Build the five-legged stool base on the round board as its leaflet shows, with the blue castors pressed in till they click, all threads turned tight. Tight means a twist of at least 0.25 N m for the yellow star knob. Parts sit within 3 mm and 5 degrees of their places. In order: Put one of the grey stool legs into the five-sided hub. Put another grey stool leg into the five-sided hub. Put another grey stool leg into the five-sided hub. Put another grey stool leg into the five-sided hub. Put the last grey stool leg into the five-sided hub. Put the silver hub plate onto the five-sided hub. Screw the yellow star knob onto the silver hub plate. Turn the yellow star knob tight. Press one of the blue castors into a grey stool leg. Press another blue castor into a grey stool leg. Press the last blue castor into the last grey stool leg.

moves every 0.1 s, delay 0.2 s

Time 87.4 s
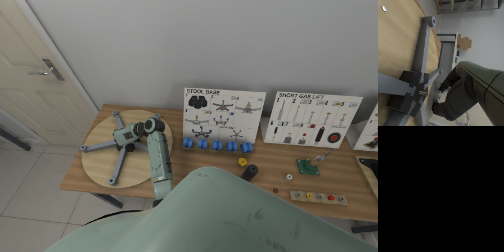C554 R416693370453561564419500441017t520531648i520579650m508554575r486551567e483664271 E439554

hold
R501502501
R501505502
R501508501
R500510500
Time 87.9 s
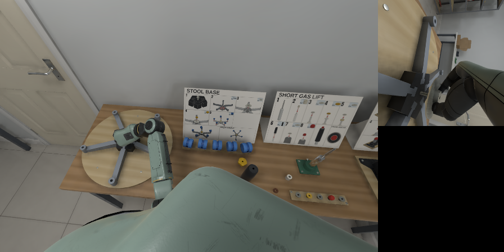C554 R416694370453561564420500441017t520531648i520579650m508554575r486551567e483663271 E439554

R500514500
R500517500
R501516500
R500514500
R500508500
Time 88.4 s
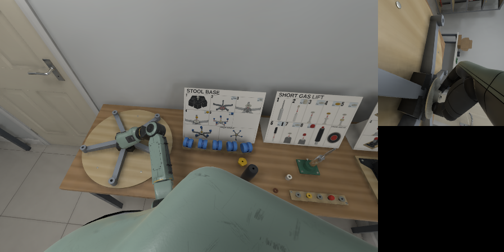C554 R416702370453561564420500441016t520531648i520579650m508554575r486551567e483664271 E439554

R500502500
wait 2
Rt500508498i501492498
R500500501t501500500i500499500
Rt500499500i500501500
R500498501
R500493500t500499500i500501500
R501486500t500499500
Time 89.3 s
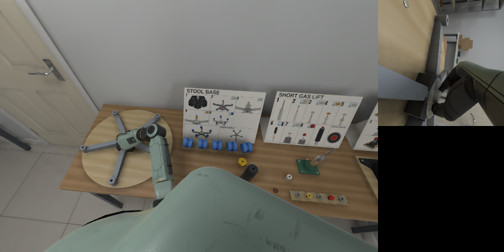C554 R416704370453561564419500441019t520530649i520581650m508554575r486551567e483664271 E439554

R502480499500502499500t500495500i499505500m500500501r500500501
R505477497499505499500t500492500i499509499m500499506r500498506
R509482494498509499500t500490500i500511499m500497509
R514490492497514498500t500489500i500511500m500498509r500499506
R517495491496516498500t500489500i500511500m500500507r500499507
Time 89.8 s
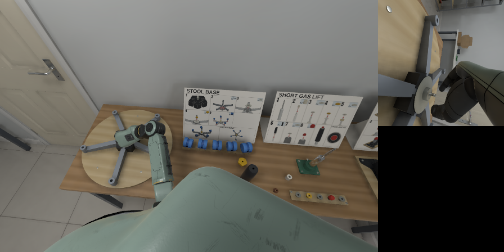C554 R419694369459563566415500447030t519522649i519589650m508553581r487549572e484665267 E439554

R519498491496517499500t500493500i500507500m500501505r500499506
R519500491496518499500t500497500
R519500491496518498500m500500502r500500502
R520499490496518498500
R521499490496518499500
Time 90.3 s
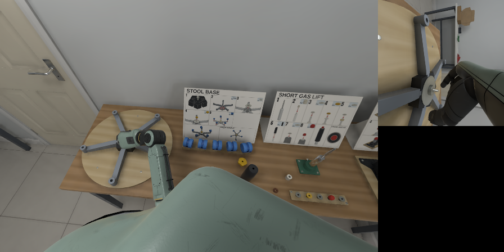C554 R430693364484569570403500477045t519512649i520600650m508553589r487548579e487668253 E439554

R521499490496518500500
R522500491496518500500
R522500491496517500500
R522499490496517500500
R523499490496518500500
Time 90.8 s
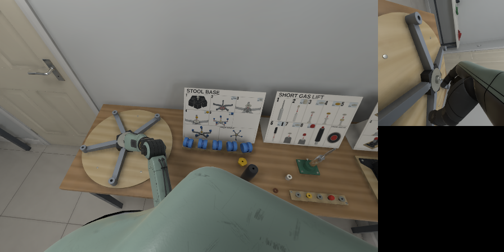C554 R443693359507575566401499511045t519512649i520600650m508553589r487549580e489670241 E439554

R524500491496518500500
R524500491496518500500
R525500491496518501500
R525500492496518502500
R526500492496518502500
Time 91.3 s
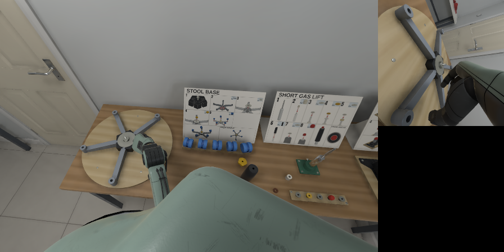C554 R457693353526580553410500544045t519512649i520600650m508553589r487549580e491670233 E439554

R527500492496518501500
R526500492496518502500
R526500493497517502500
R527501493497517502500
R528501493497518503500
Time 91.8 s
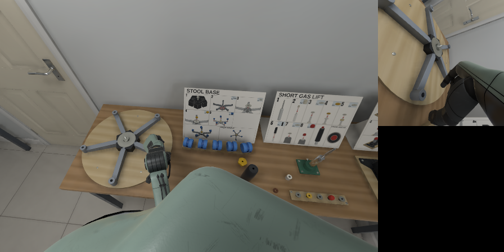C554 R472693348537585537430500571044t519512649i520600650m508553589r487549580e492670229 E439554

R526500494497517503500
R515500497498510501500
R505500499
hold
hold
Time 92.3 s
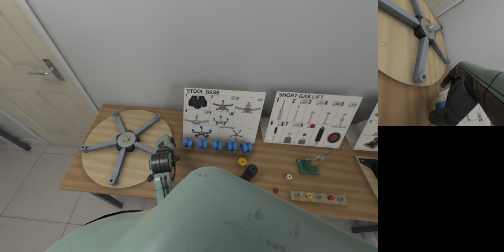C554 R483693344540588524448500585045t519512649i520600650m508553589r487549580e492670227 E439554

R511500498500508501500
R524501496499516503500
R528501495498518504500
R528501495498518504500
R528501496499518504500
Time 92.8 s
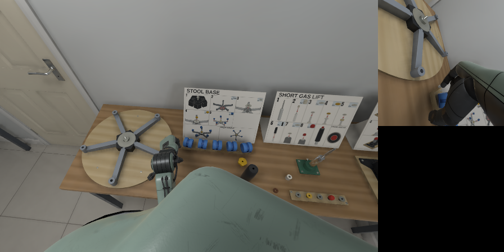C554 R491694343541590515465500593044t519512649i520600650m508553589r487549580e492670227 E439554

R528501497499517504500
R528501498499517504500
R528502498499518504500
R527502498500518504500
R527502498500518503500
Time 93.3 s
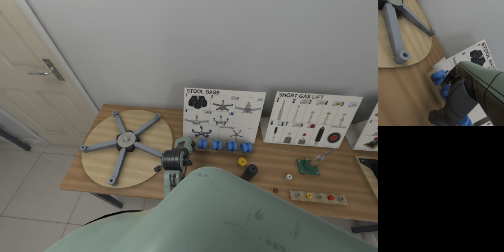C554 R506695340535594501497500600044t519512649i520600650m508553589r487549580e491670229 E439554

R527501499500518503500
R528501499501518504500
R528502500501517504500
R528503500501517503500
R528502500502518503500
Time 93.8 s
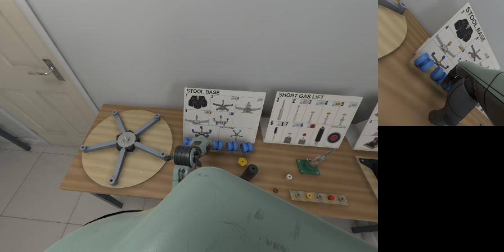C554 R521696339525596491531500595044t519512649i520600650m508553589r487549580e490670234 E439554

R528502500502518503500
R528502500502518503500
R529503500502517503500
R529503500503517503500
R529503501503518503500
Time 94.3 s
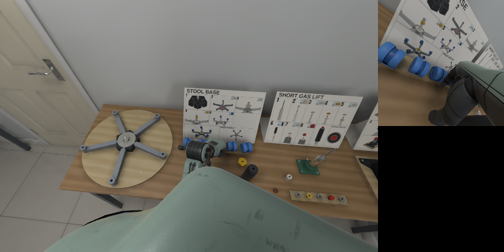C554 R536698338515598488561501579044t519512649i520600650m508553589r487549580e492670241 E439554

R529503501503518502500
R530503501503518502500
R530503501504517502500
R532503501504517501500
R533504500504518501500
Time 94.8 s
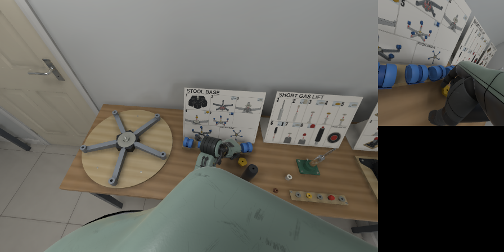C554 R552700339505600491584501554044t519512649i520600650m508553589r487549580e496669248 E439554

R533503501504518501500
R533504501504517501500
R531504501504515500500
R524502501503512500500
R515501500502508500500
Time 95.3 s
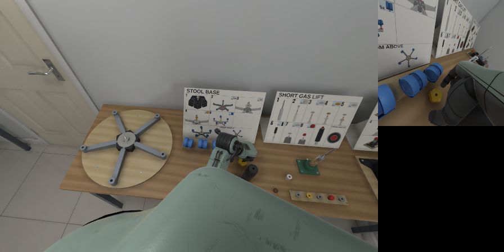C554 R570702339500600498597500524044t519512649i520600650m508553589r487549580e502667256 E439554

R508500500
hold
hold
hold
hold
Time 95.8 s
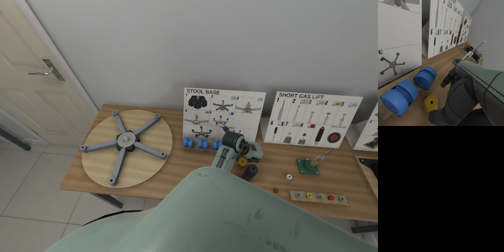C554 R575702340500600500599500517044t519512649i520600650m508553589r487549580e504667258 E439554

R499509500500501500500t500502500i500498500
R498517499t500506500i500495500
R499521499i500495500
R500521499t500505500i500495500
R500518500t500504500i500495500
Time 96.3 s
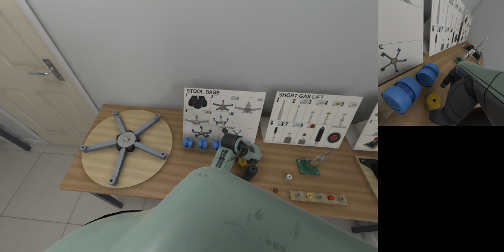C554 R574708339500600500599500516038t520517649i520596650m508553589r487549580e503667257 E439554

R499513500t500504500i500495500
R499507500i500495500
Rt500503500i500495500
Rt500504500i500496500
Ri500496500
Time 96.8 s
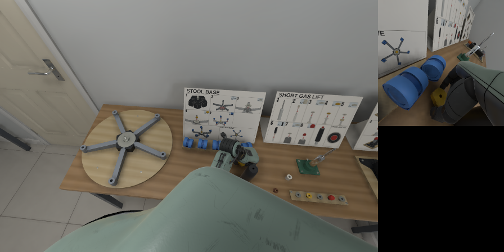C554 R574715339500600500599500516030t519522649i520588650m508553589r487549580e502667256 E439554

Rt500504500i500496500
Rt500504500i500496500
Rt500499500i499500500
Rt501506499i501494499m500500499r500500499
Rt501513497i502487497m500500496r500500496
Rt502518496i503482496
Rt501517497m500500496r500500496
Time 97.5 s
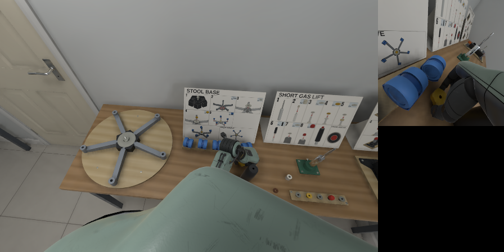C554 R574714339500600500599500516024t520526649i520585650m508553589r487549579e502667256 E439554

Rt501517497i502482496m500500496r500500497
R500499500m500500496r500500497
R499494500i502483496m500500496r500501497
R497488500
R488483500500496500500t501518496m500500496r500501497
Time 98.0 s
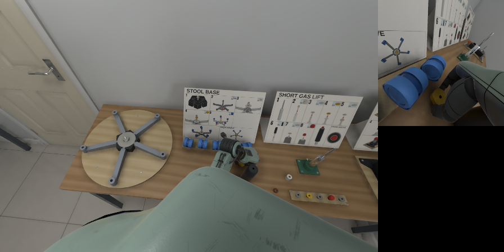C554 R574714339500600500599500516022t520527649i520583650m508553582r487549573e502667256 E439554

R477481499500492500500
R465485499500487500500m500501497r500501497
R455490499499484500500
R450493499499482500500
R449494499500482501500m500501499r500501499
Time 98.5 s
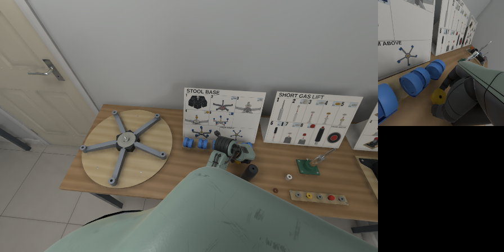C554 R562706339501600500595499531022t519527649i520583650m508553577r487550569e497669249 E439554

R450495499500482501500
R451494499500481501500
R452494499500481501500
R452494500500481501500
R453494501500481501500
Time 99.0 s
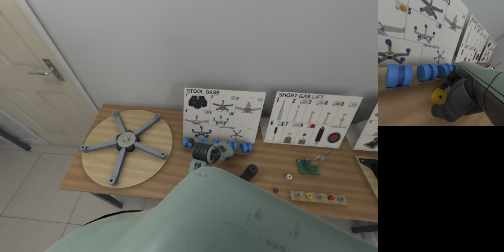C554 R535702339501600500579499561023t519527649i520583650m508554576r486551568e491670237 E439554

R454495502500481501500
R454494503500481502500
R455494503499482502500
R456495505499482501500
R457495507500481501500
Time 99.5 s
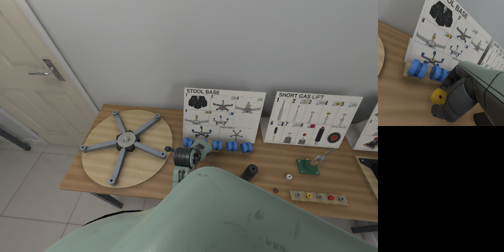C554 R509698340501600500553499585023t519527649i520583650m508554576r486551568e490670231 E439554

R457494508500481501500
R457494508500481501500
R458495509500481501500
R458496511500481502500
R459496512500482502500
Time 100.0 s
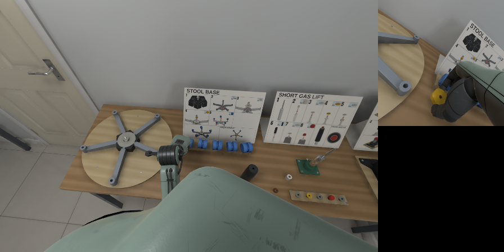C554 R486695344502600500520500598023t519527649i520583650m508554576r486551568e491670235 E439554

R459495513500482501500
R459495514500481501500
R459496514500481501500
R460496515500482501500
R460496516500482501500
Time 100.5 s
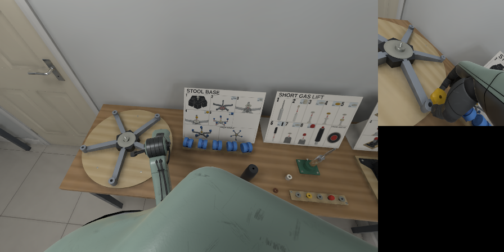C554 R463693351501600500485500599023t519527649i520583650m508554576r486551568e488669246 E439554

R460496516500481501500
R459496517500481501500
R459496518500482501500
R458497518500482501500
R458497518500481501500
